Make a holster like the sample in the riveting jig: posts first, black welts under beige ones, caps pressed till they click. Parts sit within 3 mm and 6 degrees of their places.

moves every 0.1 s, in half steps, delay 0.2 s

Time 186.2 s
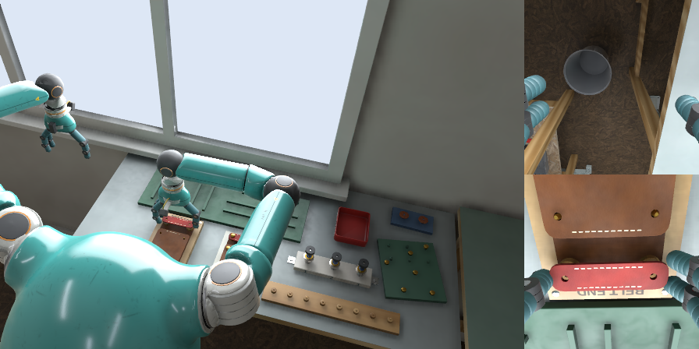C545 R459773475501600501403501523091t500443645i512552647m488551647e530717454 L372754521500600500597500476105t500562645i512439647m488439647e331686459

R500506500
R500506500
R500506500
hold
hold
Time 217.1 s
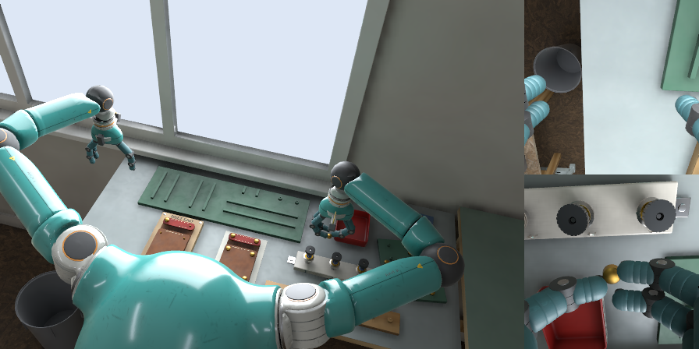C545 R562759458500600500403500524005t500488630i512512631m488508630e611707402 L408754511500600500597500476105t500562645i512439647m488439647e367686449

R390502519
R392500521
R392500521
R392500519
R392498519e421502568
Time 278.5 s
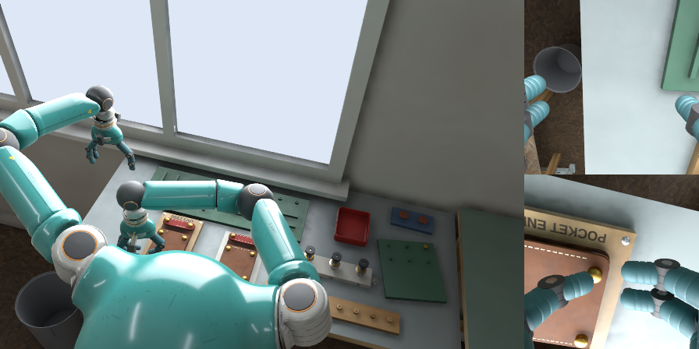C545 R439770445500600500400500498022t500475637i512515631m488514630e514715446 L408754511500600500597500476105t500562645i512439647m488439647e367685449

R568452508500502500500t500507494e564472517
R594478511498504500500
R605494513498504500500
R608500512498504500500
R606500511
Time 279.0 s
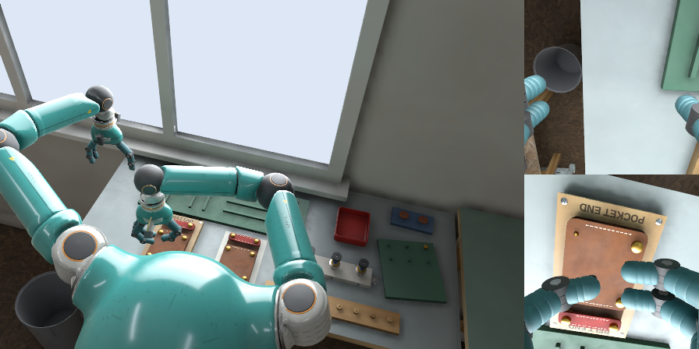C545 R456759447500600500400500500014t500483630i512515631m488515630e534711449 L408754511500600500597500476105t500562645i512439647m488439647e367686449

R606500511500504498500
R606502511500504498500
R606502511498504500500
R605500513498504500500
R605500513500504498500e596492458
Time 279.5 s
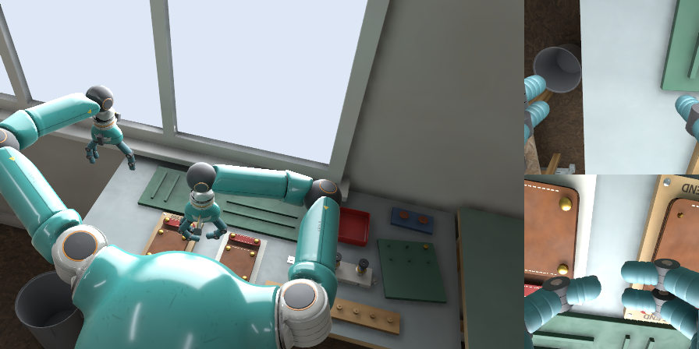C545 R483759450500600501400500503014t500483630i512515631m488515630e557713447 L408754511500600500597500476105t500562645i512439647m488439647e367686449

R606500511500504498500
R606502511498504500500
R605502513498504500500
R605500513500504498500
R605500513500504498500
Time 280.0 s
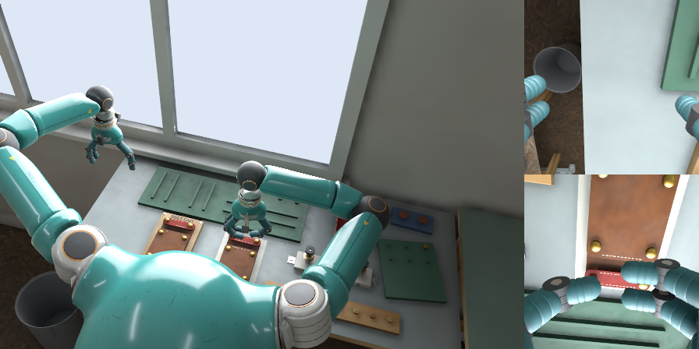C545 R513759453499600500400499507014t500484630i512515631m488515630e584712434 L408754511500600500597500476105t500562645i512439647m488439647e367686449

R606500511500504500500
R606500511500504500500
R605502513500504498500
R605500513500504498500
R605500513500504500500e533478437
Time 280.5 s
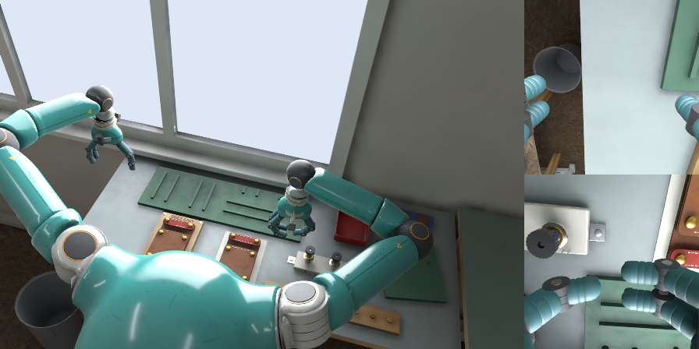C545 R545759457499600500401499511014t500484630i512515631m488515630e606709410 L408754511500600500597500476105t500562645i512439647m488439647e367686449

R605500513500504500500e526476444
R606502511500504498500
R606502511500504498500
R608500512500504500500
R605500513500504500500
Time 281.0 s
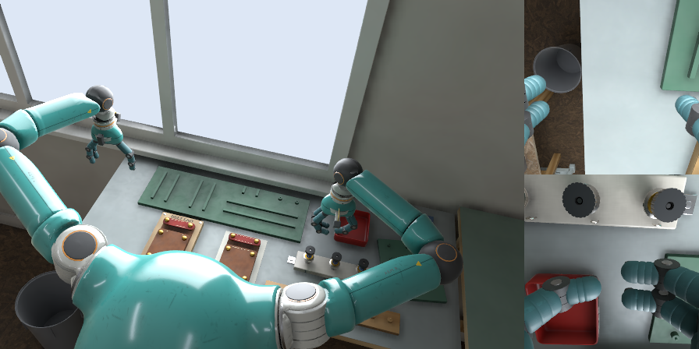C545 R572759460500600500401500514014t500484630i512515631m488515630e613705397 L408754511500600500597500476105t500562645i512439647m488439647e367685449

R605500513500504498500
R606500511500504498500
R606500511500504498500
R605502513500504498500
R605502513500504498500e497500514
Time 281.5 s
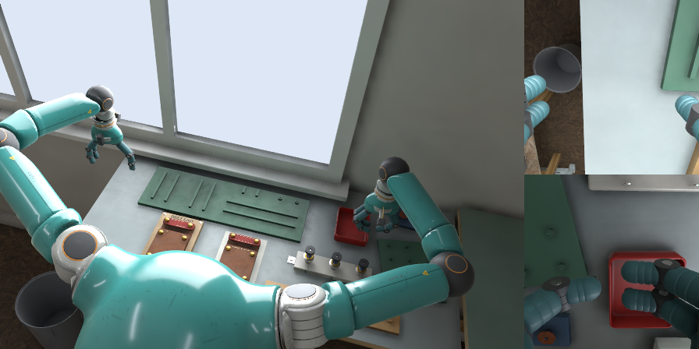C545 R602759463499600500402499518014t500484630i512515631m488515630e615703390 L408754511500600500597500476105t500562645i512439647m488439647e367685449

R607500513500504498500
R605500513500504498500
R598514512500504498500
R585528511
R558546508500502498500
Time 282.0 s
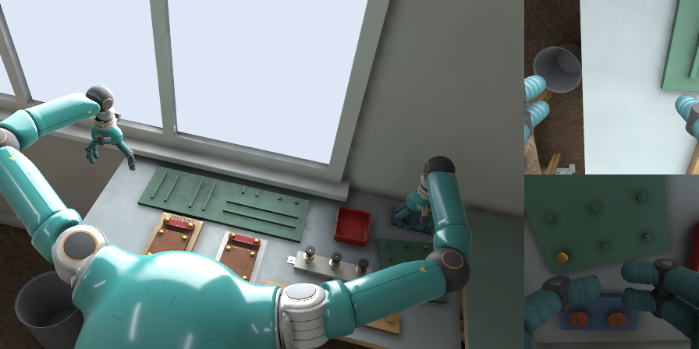C545 R631759467499600500402499522014t500484630i512515631m488515630e614705394 L408754511500600500597500476105t500562645i512439647m488439647e367686449

R528556504
R510550500
R502534500
R500520500
R500510502
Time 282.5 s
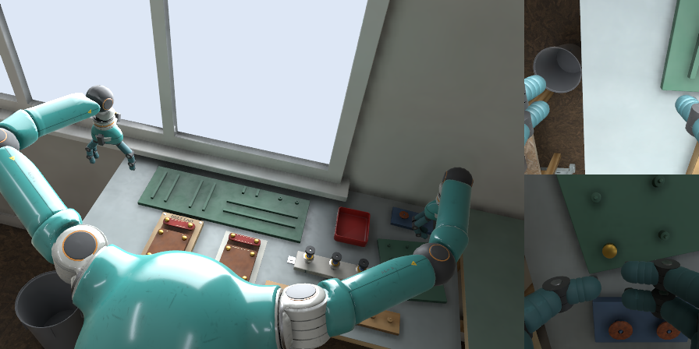C545 R645771468500600500403500524014t500484630i512515631m488515630e611712401 L408754511500600500597500476105t500562645i512439647m488439647e367686449

hold
hold
hold
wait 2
R499510494
R498520489
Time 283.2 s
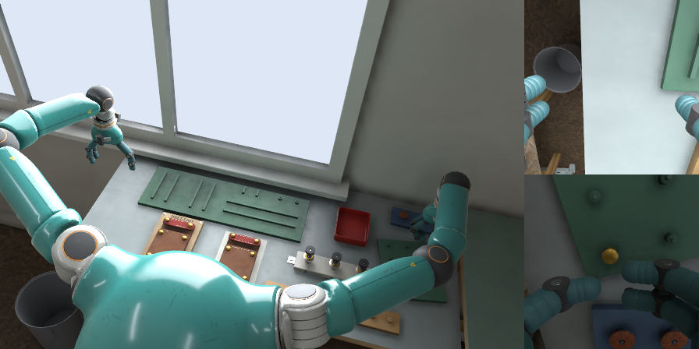C545 R645773468500600500403500524014t500484630i512515631m488515630e611713401 L408754511500600500597500476105t500562645i512439647m488439647e367686449

R500522490
R501520496
R500514498
R500508500
R500504500
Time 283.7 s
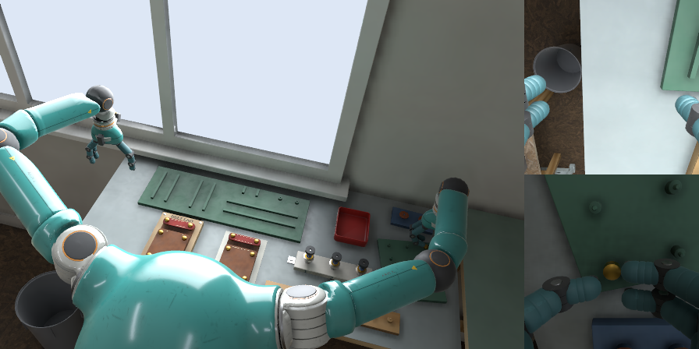C545 R645778467500600500403500524014t500484630i512515631m488515630e612715399 L408754511500600500597500476105t500562645i512439647m488439647e367686449

hold
Rt500504499i500496500m500496500
Ri500495500
Rt500504500i500495500m500496501
Rt500504500i500495500m500495500
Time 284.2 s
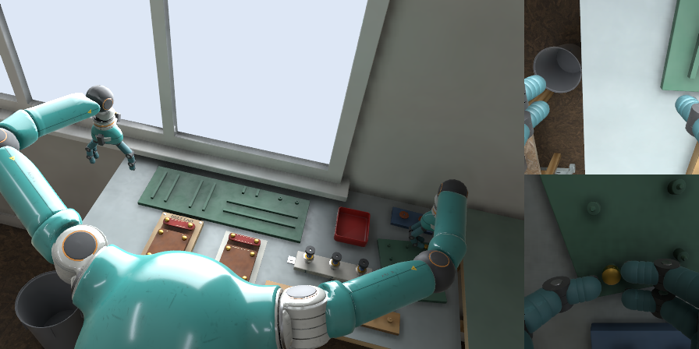C545 R645779467500600500403500524013t500484630i512514631m488514630e612715399 L408754511500600500597500476105t500562645i512439647m488439647e367686449

Rt500499500i500500499m500495500
Rm500495500
Rt500501499i500498499m500500499
Rt500503498i500497499m500500499
Rt500504498i500496499m500500499
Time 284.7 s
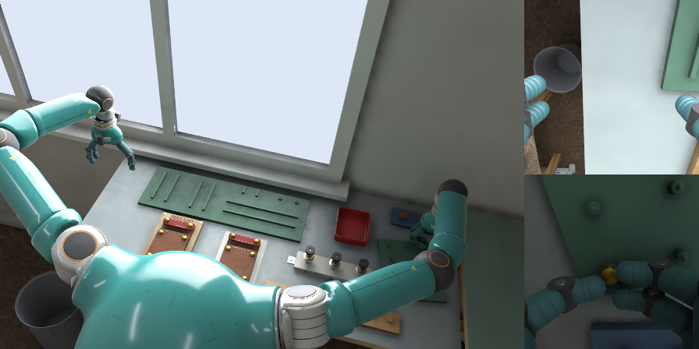C545 R645779467500600500403500524006t500486630i512511630m488507631e612715399 L408754511500600500597500476105t500562645i512439647m488439647e367686449

hold
hold
Ri500495498
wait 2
R500488500
R500472500
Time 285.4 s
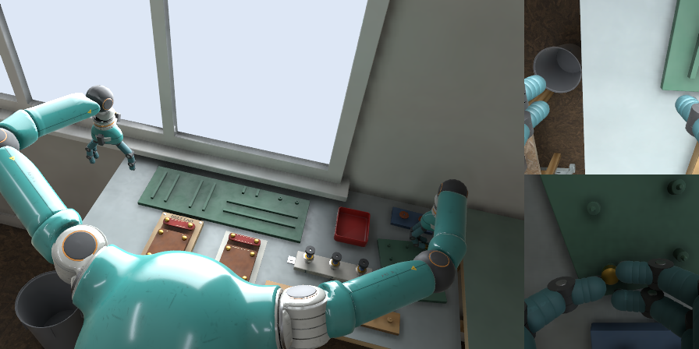C545 R645779467500600500403500524005t500487629i512511631m488507630e612715399 L408754511500600500597500476105t500562645i512439647m488439647e367686449

R500446500
R496424501e501460494
R474424497
R448436494
R420462490
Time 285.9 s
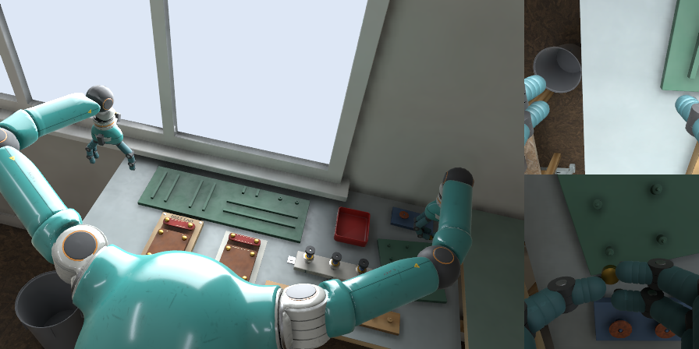C545 R644766467500600501403500524005t500487629i512511631m488507630e612710399 L408754511500600500597500476105t500562645i512439647m488439647e367686449

R401486486
R395498485
R393500487
R393500487
R393502487e503492496
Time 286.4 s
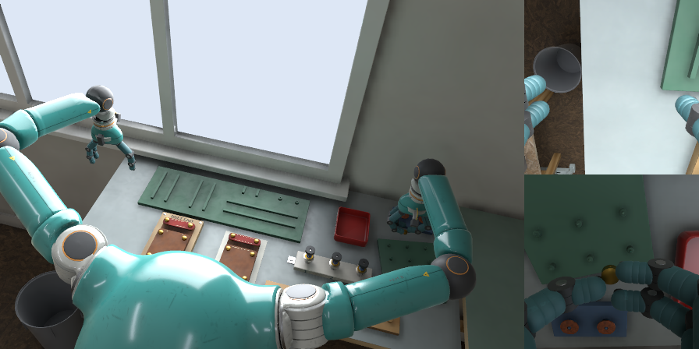C545 R619759463501600500403501524005t500487629i512511631m488507630e615703389 L408754511500600500597500476105t500562645i512439647m488439647e367686449

R393500487e499494506
R393500487e497500514
R393500487
R393500487
R393500487
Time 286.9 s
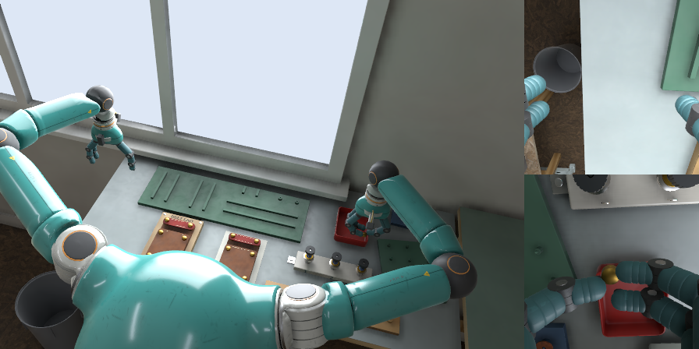C545 R586759459501600500403501524005t500487629i512511631m488507630e615703390 L408754511500600500597500476105t500562645i512439647m488439647e367686449

R393500487
R395500487500500502500
R395500487e474512560
R395498487t500503499i500494496
R393498487
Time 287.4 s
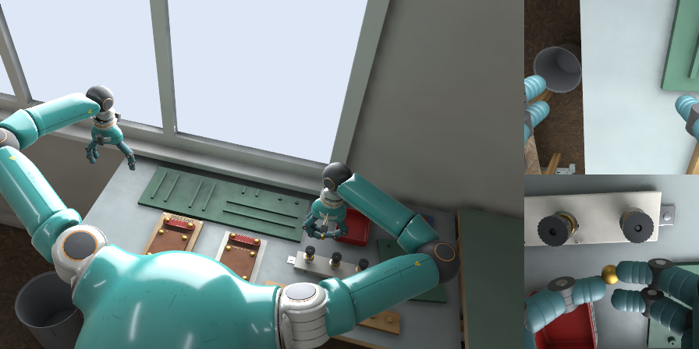C545 R560759455501600500403501524005t500487629i512511631m488507630e612706400 L408754511500600500597500476105t500562645i512439647m488439647e367686449

R393500487
R395500487
R395500485
R393500487
R393500487e418504571
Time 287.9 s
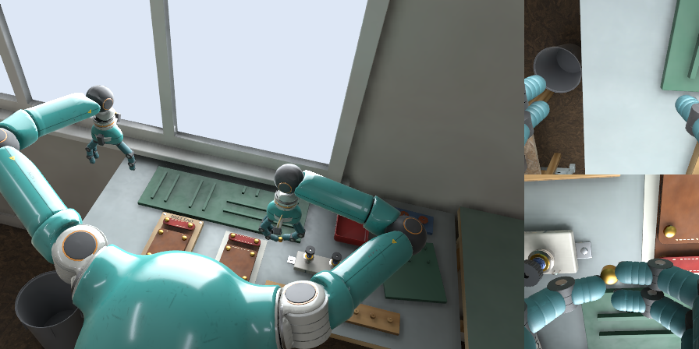C545 R527759451501600500403501524005t500487630i512511630m488507630e596712424 L408754511500600500597500476105t500562645i512439647m488439647e367686449

R395500487e416500565
R395498487
R395500487
R393500487
R393500485
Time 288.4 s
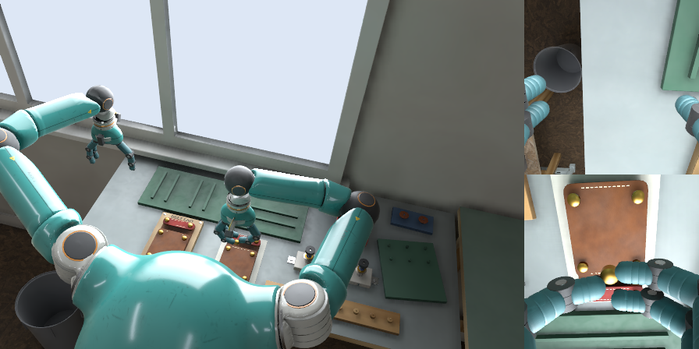C545 R500759448501600500403501524005t500487630i512511630m488507630e576712439 L408754511500600500597500476105t500562645i512439647m488439647e367686449

R395498487
R396502487
R403514487
R415530489
R446548493
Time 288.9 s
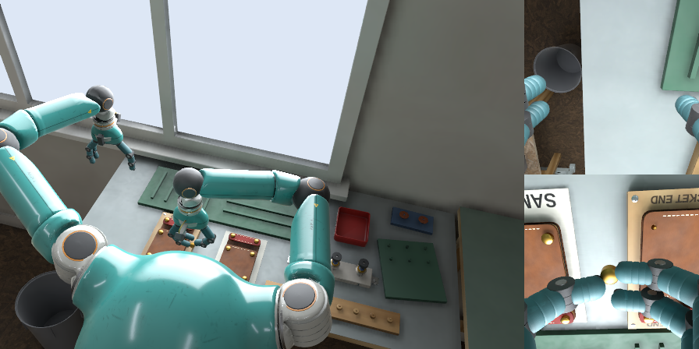C545 R468760444501600500403501524005t500487630i512511630m488507630e542713449 L408754511500600500597500476105t500562645i512439647m488439647e367686449

R474558497
R492550498
R498534498
R500520500
R502512500e502496500
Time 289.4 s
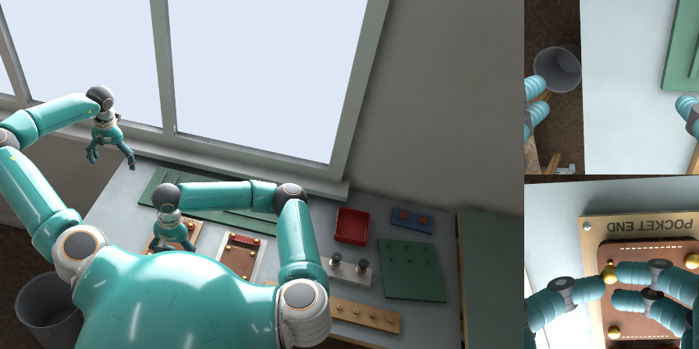C545 R460772442500600500403500524005t500487630i512511630m488507630e535720449 L408754511500600500597500476105t500562645i512439647m488439647e367686449

Re502494500
hold
Ri500495497
hold
hold
R500502500
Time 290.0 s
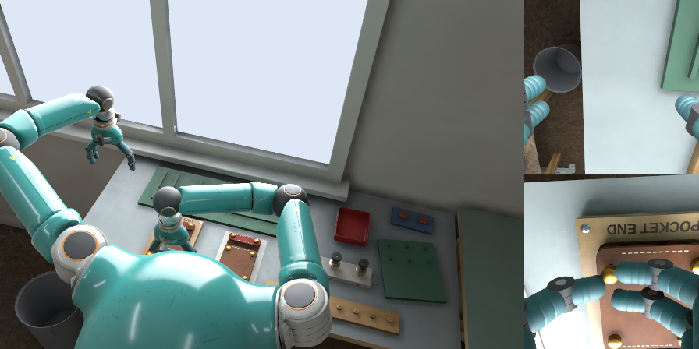C545 R461774443500600500403500524005t500487630i512511630m488507630e535719448 L408754511500600500597500476105t500562645i512439647m488439647e367686449

R498506500
R498508500
hold
R500504500
R500506500
Rt500502499i500498499
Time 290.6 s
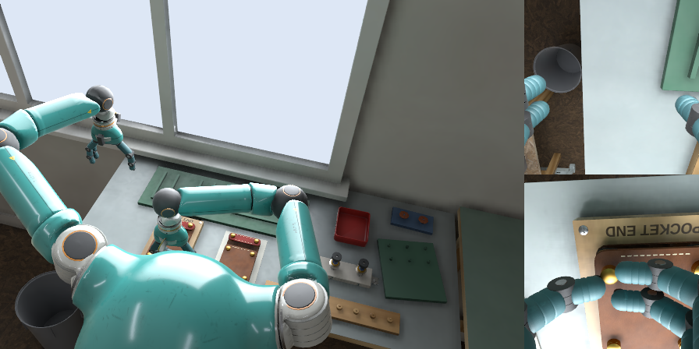C545 R460775443500600500403500524005t500487630i512511630m488507630e535720448 L408754511500600500597500476105t500562645i512439647m488439647e367686449

R500502500t500499500i500499500
Rt500498500i500502500m500502500
Rt500497500i500503500m500503500
Rt500496500i500504500m500504500
Rt500499500m500506501
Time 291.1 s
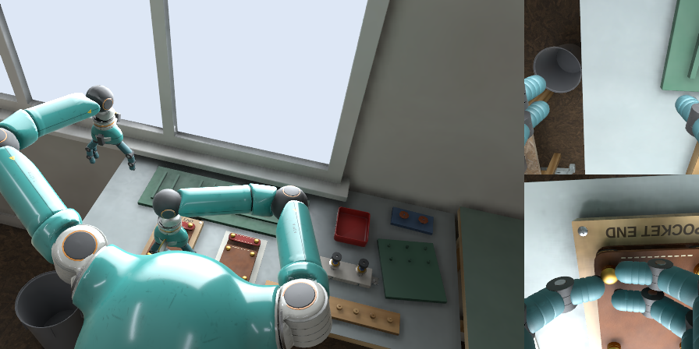C545 R460776442500600500403500524007t500486630i512511631m488507630e535721448 L408754511500600500597500476105t500562645i512439647m488439647e367686449

Ri500501500
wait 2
Rm500501500
R500498502
R500494502
R498490500
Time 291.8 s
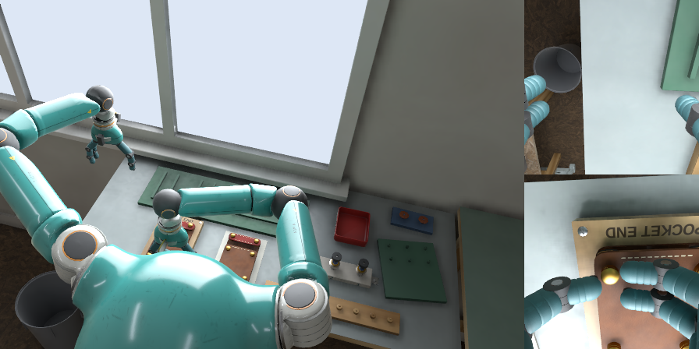C545 R460776442500600500403500524013t500484630i512514631m488514630e535721448 L408754511500600500597500476105t500562645i512439647m488439647e367686449

R498490500
R496494497
R492498498
R490500498
R490500498
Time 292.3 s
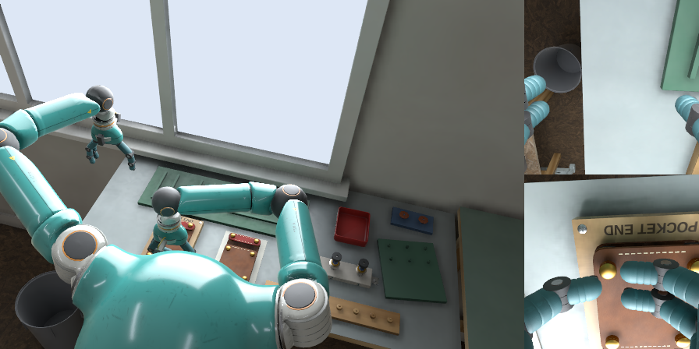C545 R460774442500600500403500524013t500484630i512514631m488514630e534720448 L408754511500600500597500476105t500562645i512439647m488439647e367686449

R491500496
R491500496
R494500499
hold
hold
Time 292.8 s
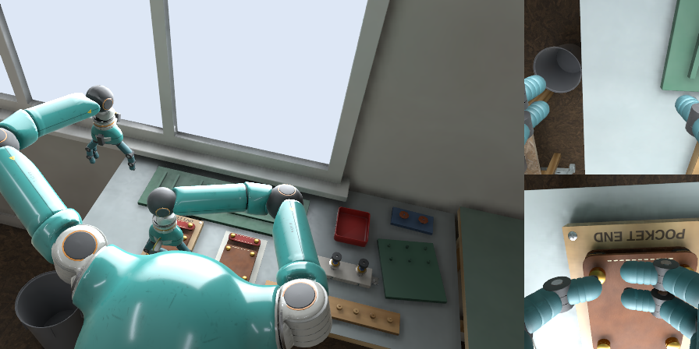C545 R457774442500600500403500524013t500484630i512514631m488514630e531720448 L408754511500600500597500476105t500562645i512439647m488439647e367686449

R498502500
R498504500
R500506500
R502506500
R502508500
R502510498
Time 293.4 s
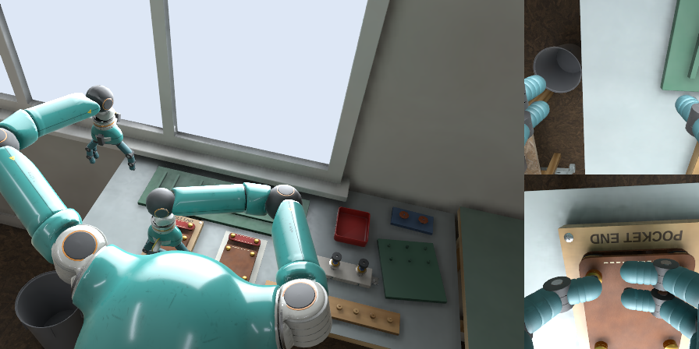C545 R457775442500600500403500524013t500484630i512514631m488514630e531720448 L408754511500600500597500476105t500562645i512439647m488439647e367686449

R502510498
R502512500
R500514500
R500514500t500498503
R500516500t500497504
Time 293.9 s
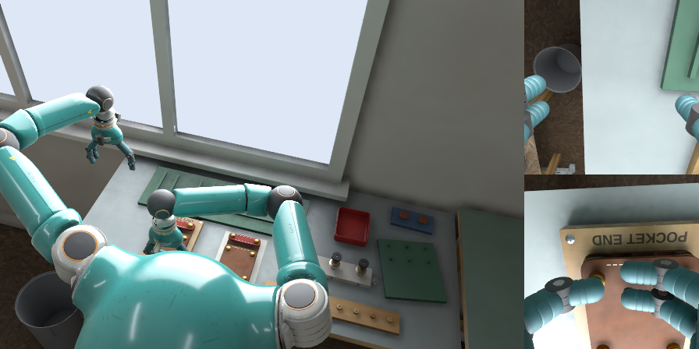C545 R457776442500600500403500524011t500486627i512514631m488514630e531721448 L408754511500600500597500476105t500562645i512439647m488439647e367686449

R500518500t500496505
R500520500t500495506
R498522500t500495508
Rt500494508
Rt500493509
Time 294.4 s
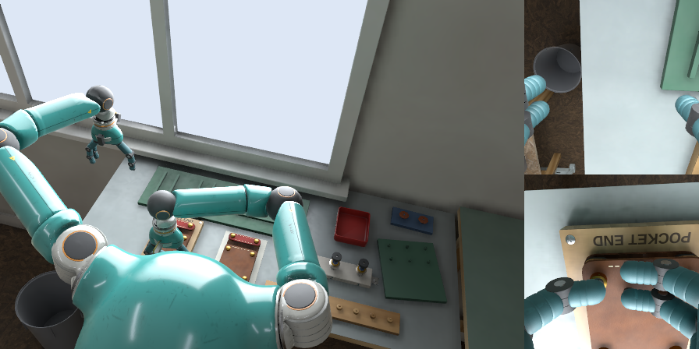C545 R457776442500600500403500524010t500487625i512514631m488514630e531721448 L408754511500600500597500476105t500562645i512439647m488439647e367686449

Rt500493510
Rt500492511
Rt500491511
Rt500491512
R500522500t500490512
R500514500t500489512
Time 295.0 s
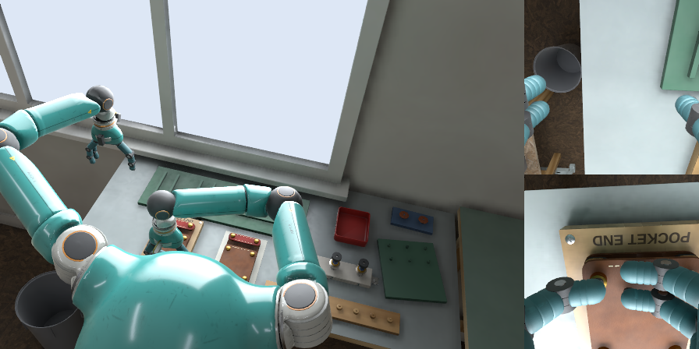C545 R457776442501600500403501524010t500487626i512514631m488514630e531721448 L408754511500600500597500476105t500562645i512439647m488439647e367686449

R498508500
R498504500t500488510
R500502500
R502498500
R502494500t500492505
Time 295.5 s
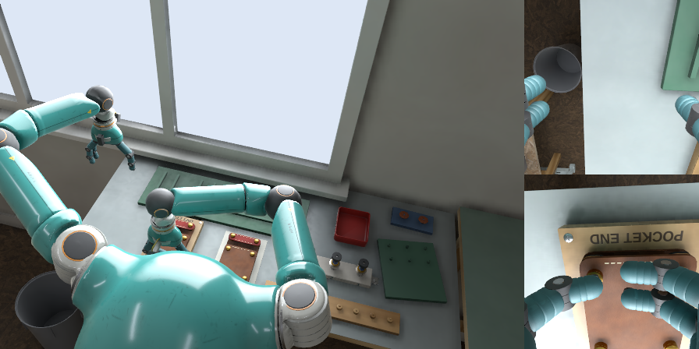C545 R456774442500600500403500524013t500484632i512514631m488514630e531720448 L407754511500600500597500476105t500562645i512439647m488439647e367686449

R502480500t500493503
R504460501t500496500
R520436504t500505495
R542424504t500504493i500504500m500504500
R570438508t500495494i500512500m500512500
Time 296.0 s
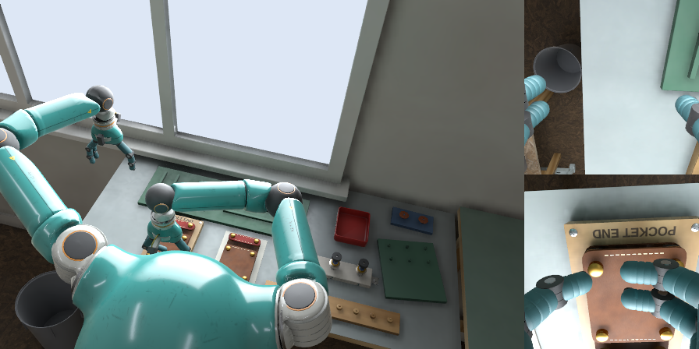C545 R457769442500600500403500524021t500476637i512514631m488514630e531717449 L408754511500600500597500476105t500562645i512439647m488439647e367686449

R591462512t500485499i500520504m500520504e593474496
R603476515t500483506i500520508m500520508e604460488
R602480512e602464482
R586484509e586482479
R570486508
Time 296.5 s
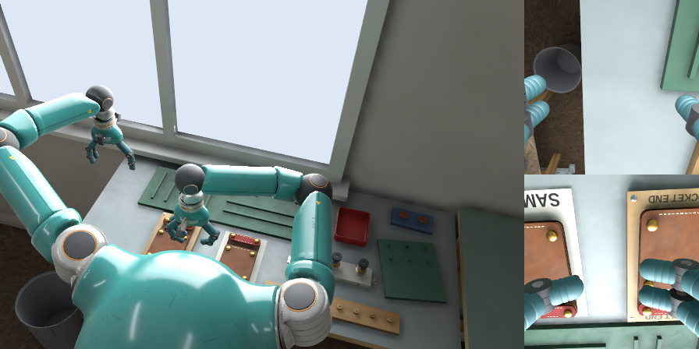C545 R480754445500600500403500524052t500465634i512534636m488534636e557706447 L408754511500600500597500476105t500562645i512439647m488439647e367686449

R552490506
R536496505
R520496504
R508498502t500499500
R504500501
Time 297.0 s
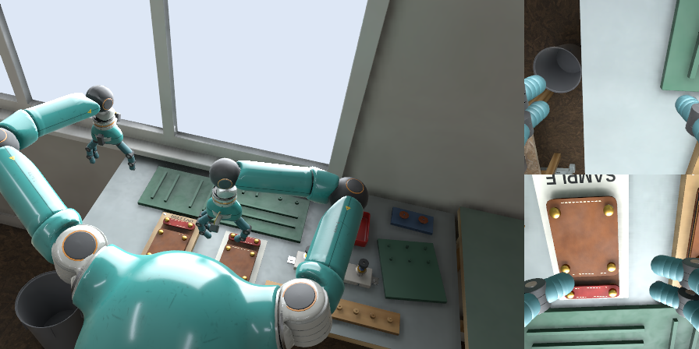C545 R495751447500600500403500524059t500462637i512538639m488538638e569705443 L408754511500600500597500476105t500562645i512439647m488439647e367686449

hold
hold
hold
hold
hold
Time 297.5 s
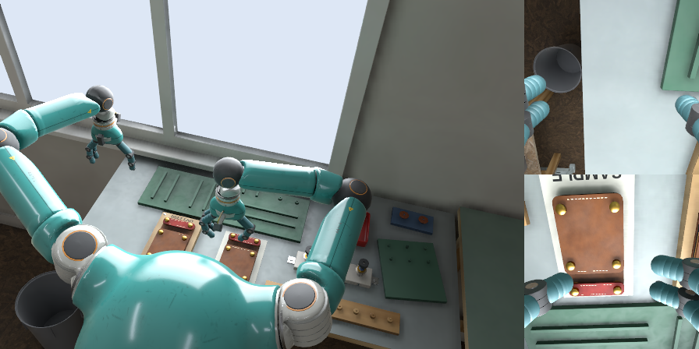C545 R496751447500600500403500524060t500461637i512538639m488538638e570705442 L408754511500600500597500476105t500562645i512439647m488439647e367686449

hold
hold
hold
hold
hold
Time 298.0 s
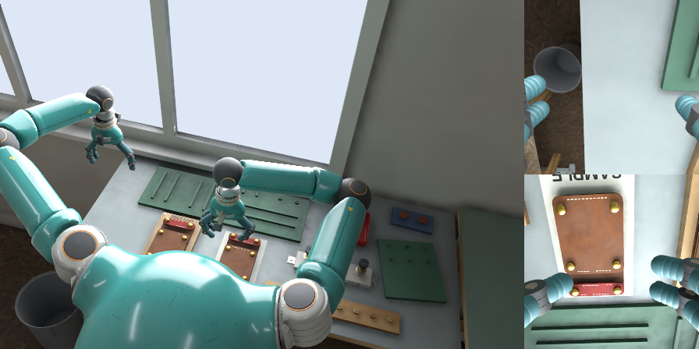C545 R496751447500600500403500524060t500461637i512538639m488538638e570705442 L408754511500600500597500476105t500562645i512439647m488439647e367686449

done
